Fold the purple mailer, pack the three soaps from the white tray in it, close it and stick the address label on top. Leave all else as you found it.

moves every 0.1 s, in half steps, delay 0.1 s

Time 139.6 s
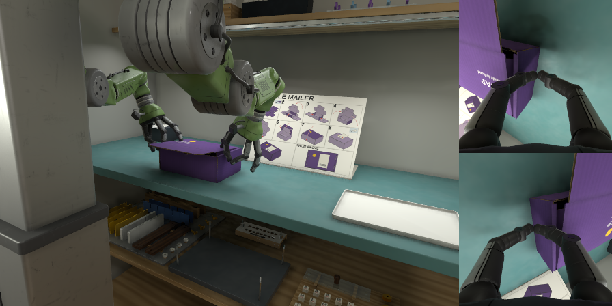C514 R507560471468591527427458554000t519490647i518504644m482566647r482434647e498504382 L443560507539591487416541536000t519510647i518495645m482432647r482566647e408508439

Rm500489501
R503502496m500492501 Lm500504500
Rm500496501
Rm500499501 L507478496501502506500t500494500i500501502m500508501r500495500
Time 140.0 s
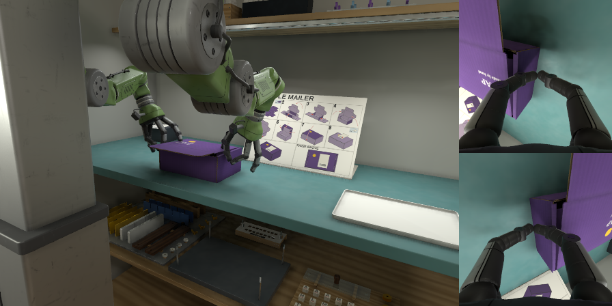C514 R507560471468591527427458554000t519490647i518504644m482562647r482434647e498503382 L443560507539591487416541535000t519510647i518495644m482435646r482566647e408508439

Rm500502501 L522440495501506518500
Rm500503501 L542420481504510528500m500507501r500495500
Rm500504501 L562426464510512531500m500506500r500495500
Rm500504500 L575450445513510527500m500505500r500495500
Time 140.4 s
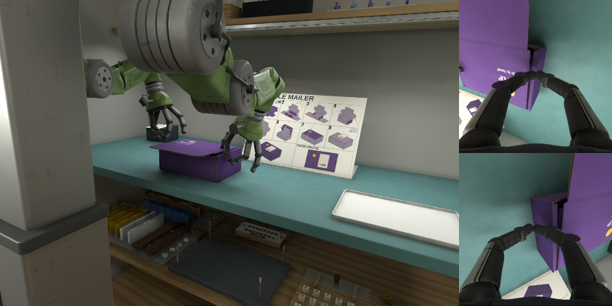C514 R507560471468591527427458554000t519490647i518504644m482566647r482434647e498504382 L449548505525596488413528541000t519507648i518494647m482443647r482560646e411503440

Rm500501499 L579472432514510525500m500505500r500495500
Rm500499499 L577488424512508521500m500505500r500495500
Rm500501498 L570498420510506518500m500505500r500495500
Rm500500498e501498502 L550506413509506513500m500505500r500494500e506514460
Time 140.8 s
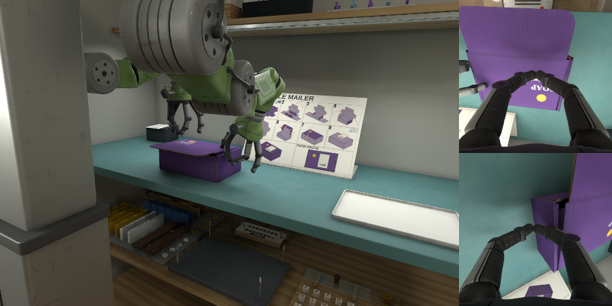C514 R507560471468591527427459554000t519490647i518504644m482569646r482434647e498504382 L465543490506600497413507548000t519507648i518494647m482449647r482555646e417499432

Rm500498499e501496502 L522510403506504506500m500505500r500494500e481526449
Rm500493500 L495512395503502501500m500505500r500495500
Rm500490502 L479512395504500498500m500505500r500495500
R505482504502500504500m500488504 L472518412504500498500m500505500r500494500
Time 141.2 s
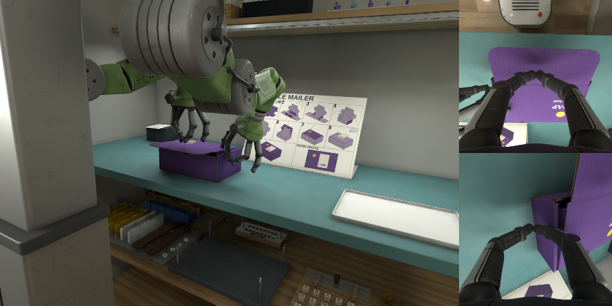C514 R507560471468591527427459554000t519490647i518504644m482567645r482434647e498503382 L469545469501600503414500550000t519507648i518494647m482454646r482548646e414503421

R520454516506498511500m500493505 L474528441501500497500m500505500
R532442542509496516500m500494504 L484528470499500498500m500505500r500495500
R538452568510492518500m500504500 L494516489m500505500r500495500
R526468584510490518500m500506498 Lm500505500r500495500
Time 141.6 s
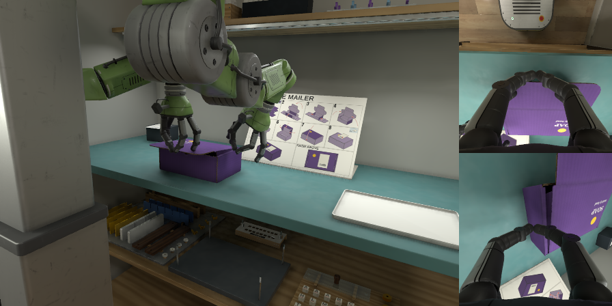C514 R513550480458585531430448549000t519490647i518504644m482559649r482434647e505499392 L465550458503600505414500550000t519507648i518494647m482460646r482542646e403506411

R504478587510492515500 Lm500505500r500495500
R473488579511494512500 Lm500505500r500495500
R440498565509496509500 Lm500505500r500495500
R420506558507496505500 Lm500505500r500495500
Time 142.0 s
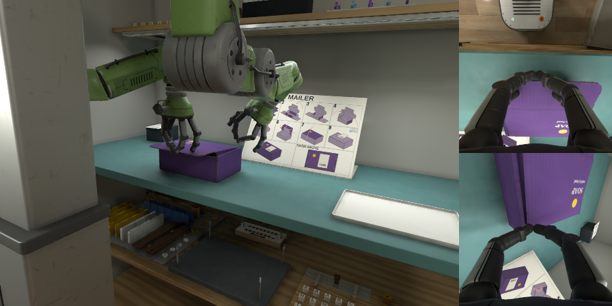C514 R510547496449579533433439542000t519490647i518504644m482565647r482434647e510496404 L465550459502600504414500550000t519507648i518494647m482464646r482538646e403506411

R415510556506498503500 Lm500505500r500495500
R416510555507498505500 Lm500505500r500495500
R417510557507498505500 Lm500505500r500495500
R433512537508498502500 L499504498502500499500m500505500r500495500
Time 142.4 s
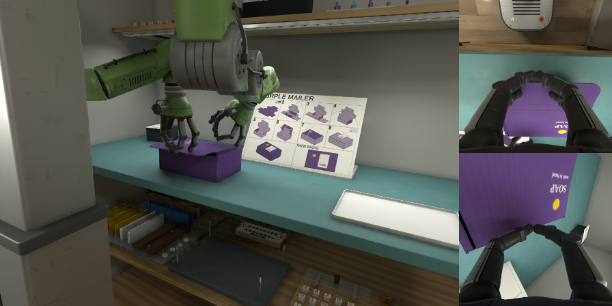C514 R492549508445576535434435537000t519490647i518504644m482565647r482434647e506496412 L465550458503600504414500550000t519507648i518494647m482469646r482532646e403506411

R457514501509500500500 L497512495505500497500m500505500r500495500
R478512480508500498500 L494522489509500495500m500505500r500495500
L495530487509500495500m500505500r500495500
R498500492 L496538489511500494500m500505500r500495500
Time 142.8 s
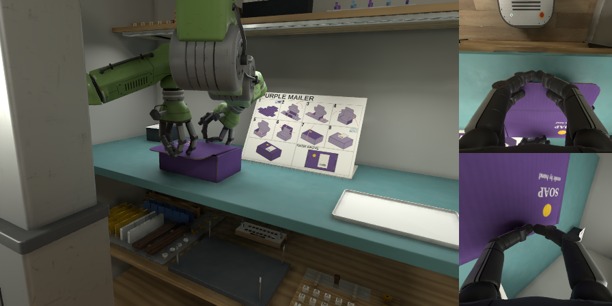C514 R484552510445574538434433534000t519490647i518504644m482565647r482434647e502500411 L464554457505599509414500550000t519507648i518494647m482476646r482526646e399509409

L499542494511500491500m500504500r500496500
L500544500513500491500m500504500r500496500
L503544505514500492500m500504500r500496500
L504538507511500494500m500504500r500496500
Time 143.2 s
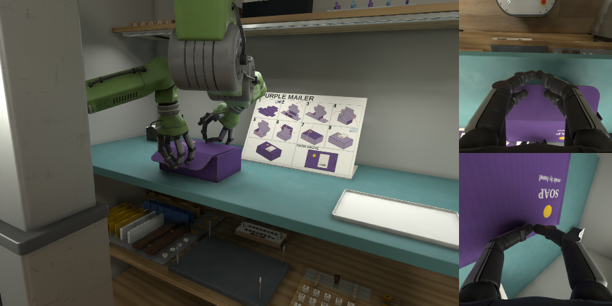C514 R484552510445574538434433534000t519490647i518504644m482565647r482434647e502500411 L464562457511598518414500550000t519507648i518494647m482480646r482523646e394513406

L503530505507500496500m500504500r500496500
L503526505m500504501r500496501
L504524507m500503501
L504526507m500503501r500497501
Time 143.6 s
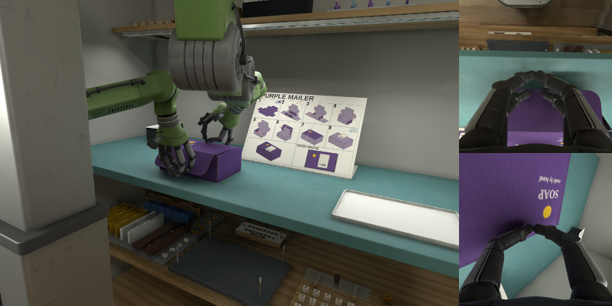C514 R484552510445574538434433533000t519490647i518504644m482565647r482434647e502500411 L465568459513597523414500550000t519507648i518494647m482484646r482518646e391515405

L504530507m500504500r500496500
L504524507m500504500r500496500
L507508508m500504500r500496500
R499496498496502502500 L507492508m500504500r500496500
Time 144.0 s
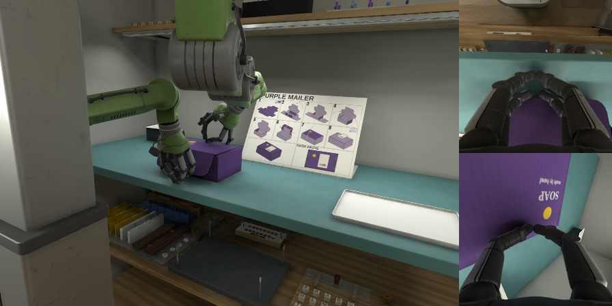C514 R484552510445574538434433533000t519490647i518504644m482565647r482434647e502500411 L466573460513597522414500550000t519507648i518494647m482489646r482514646e393517405

R499494498489502506500 L506480506m500504500r500495500
R501492502482500510500r500501500 L506468506m500505500r500495500
R504492507476500515500 L507462508m500506500r500494500
R507492508475502516500r500502501 L508460510r500494499
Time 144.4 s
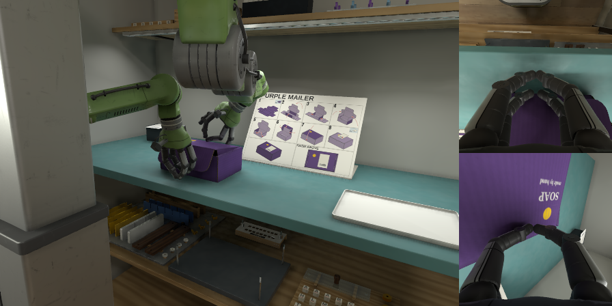C514 R485550511439574529438433541000t519490647i518504644m482565647r482434646e504495418 L467568462513597522414500550000t519507648i518494647m482491647r482511647e395516406

R507494508475502514500r500503501 L508458510t500497498i500502499m500503499
R503496505482502510500r500504501 L507460512t500494497i500507497m500506497r500495497
R500496500 L508462514
Rr500504501 L510462515500500500500i500507497r500495497
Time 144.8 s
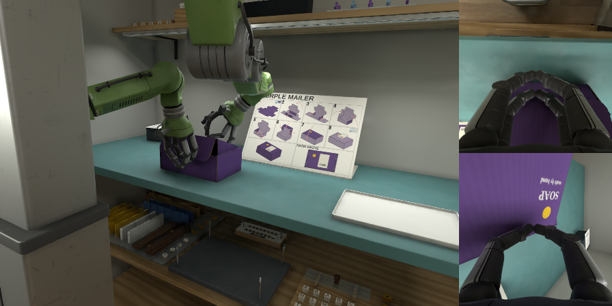C514 R486550513434572521443434549000t519490647i518504644m482565647r482435647e507489426 L468560465513597522414500551000t519506647i518494647m482494646r482508646e397514408

L511466517498500501500m500505498
Rr500502501 L513472520496500502500
Rr500501500 L514478522493500504500
Rr500498499 L513486520493500504500
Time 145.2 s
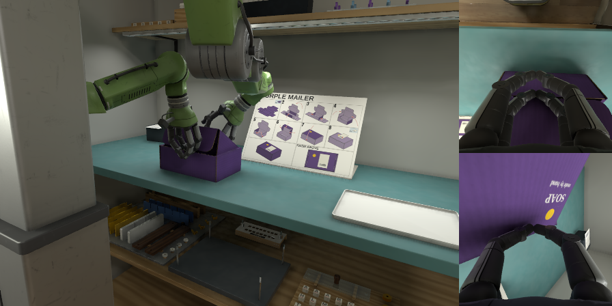C514 R486550512434572521443434549000t518491646i518504644m482565647r482436647e507489426 L470555468512597520414500551000t519506647i518494647m482495646r482507646e402513410

Rr500497499 L513490520493500504500
Rt500499501r500495498 L510492515495500503500t500495497i500506497
Rt500498502r500494498 L504494507
Rt500497502 L501496502t500496498i500505498r500496499
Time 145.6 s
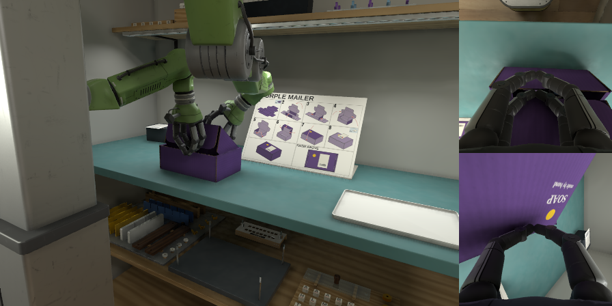C514 R486549513434572521443434549000t518491646i518505644m482565647r482433646e507489426 L472554472509598515414500551000t519506647i518494646m482495646r482507646e408511415

Rt500496502 L500496500500500500500t500496498i500505498
Rt501495502r500500501
Rt501494501r500503502
Rr500506503 L501496502
Rt501493501r500509503 L502496504t500496498i500504498
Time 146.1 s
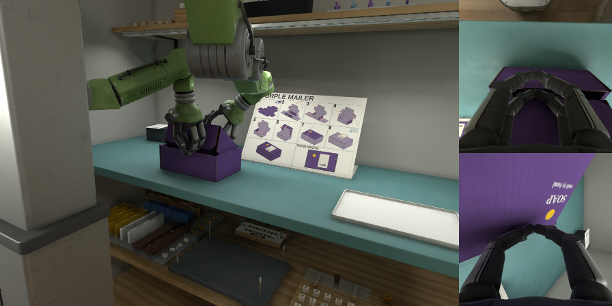C514 R486549513434572521443434549000t518491647i518505645m482565647r482431646e507489426 L472554472509599515414500551000t519507647i518494647m482494646r482507646e408511416

R495506491503500496500r500509502 L502496504
R492510486513500491500
R490514482520500487500t500500502r500496498 Lt500497498
R489518481521500488500
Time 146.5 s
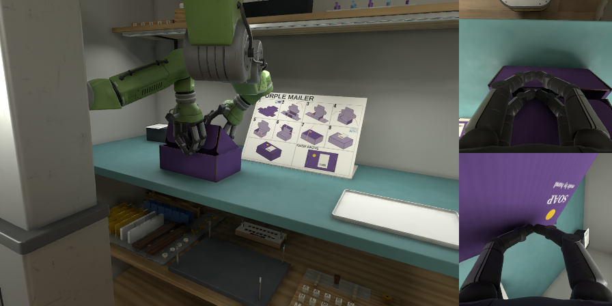C514 R486549512437573525441434546000t519491645i518505644m482565647r482441649e506491423 L473554472509599515414500551000t519507647i518494646m482494646r482507646e409511416

R488522482519500489500t500496505 L498494496
R489526483517500489500t500490506i500497499r500497499 L495494491
R491524487515500490500t501484506 L491492484
R491522491511500491500t501479506 L487488477
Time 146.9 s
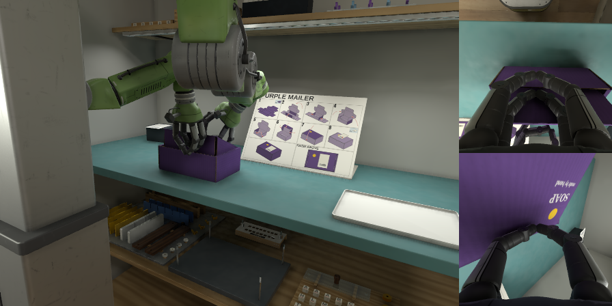C514 R485551510443574536436433536000t518496646i518508646m482565647r482435647e503498413 L472554471509599515414500551000t519507646i518494646m482495646r482507646e408511415

R492520493508500493500t502475505 L487478480498500501500
Rt501478503r500499500 L491466487495500503500
Rt500480501 L500456500491500505500i500503498m500504498
Rt499484501 L511458517489500506500
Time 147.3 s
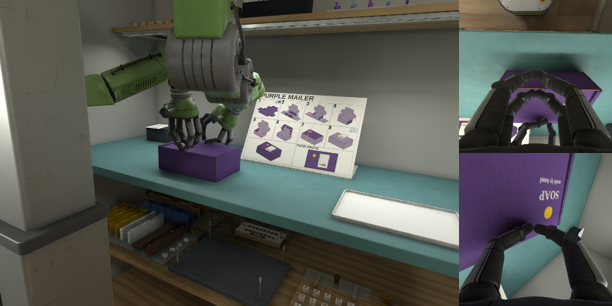C514 R483552510446574541433433532001t519489647i518505645m482565647r482434646e501501409 L470549467508599513414500551000t519507646i518494646m482495646r482507646e406509414

R502512492t498488502r500502501 L522472531488500507500t500497498r500496498
Rt498493504r500503501 L528494542489500508500i500503499
R501512493500500500500t498498506r500503501 L523518538490500508500
L514536522491500505500
